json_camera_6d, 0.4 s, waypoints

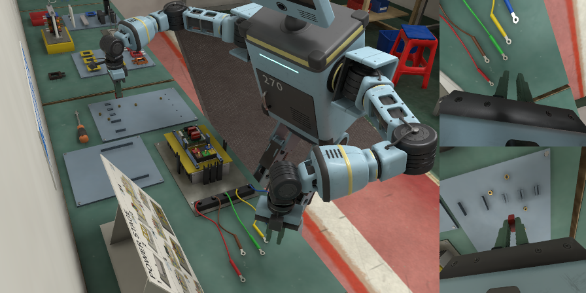R -419 -221 1611, -4 79 62, -43 -57 70, 12. L 146 244 1041, -3 79 61, 95 22 -23, 17. Base. Camera 911, 3 -79 -61
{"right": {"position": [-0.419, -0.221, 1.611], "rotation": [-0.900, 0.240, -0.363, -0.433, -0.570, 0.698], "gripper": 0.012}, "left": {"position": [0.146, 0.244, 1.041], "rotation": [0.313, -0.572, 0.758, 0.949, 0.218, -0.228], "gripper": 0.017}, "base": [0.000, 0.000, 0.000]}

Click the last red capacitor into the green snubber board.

{"right": {"position": [-0.320, -0.185, 1.546], "rotation": [-0.901, 0.245, -0.359, -0.433, -0.565, 0.703], "gripper": 0.000}, "left": {"position": [0.059, 0.296, 1.037], "rotation": [-0.356, -0.576, 0.736, 0.934, -0.184, 0.307], "gripper": 0.017}, "base": [0.000, 0.000, 0.000]}
